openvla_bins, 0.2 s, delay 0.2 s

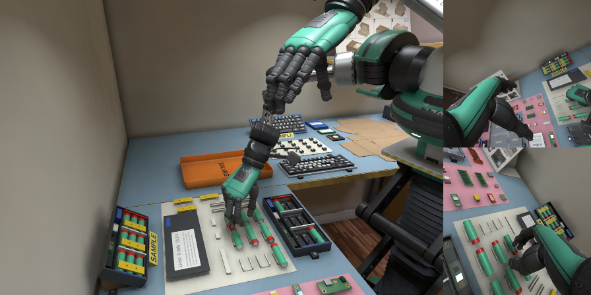R 60 181 735, 8 89 46, -72 37 -59, 26, tips 15 26 124, 23 67 125, 6 67 125, -10 40 66, -22 39 60. L 130 -81 467, 3 91 41, 90 -20 39, 96, tips 15 12 123, 21 -106 124, 4 -106 125, -13 -107 122, -28 -104 102. Base. Camera 531, -3 -91 -41

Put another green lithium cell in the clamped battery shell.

122 136 126 126 157 145 70 128 128 128 128 128 128 128 128 128 128 128 128 128 128 128 128 128 128 128 128 128 255 128 128 128 128 128 128 128 128 128 128 128 128 128 128 128 128 128 128
